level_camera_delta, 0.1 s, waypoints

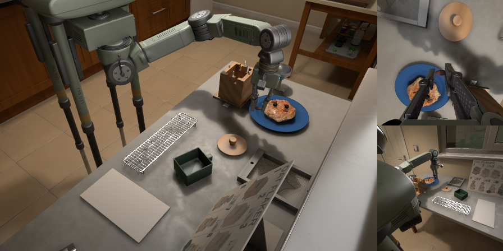R 252 597 766, -1 100 0, -91 -1 42, 21. Base. Camera 711, 1 67 74, 100 -1 0

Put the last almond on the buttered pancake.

R540508536500499499494 B500500500
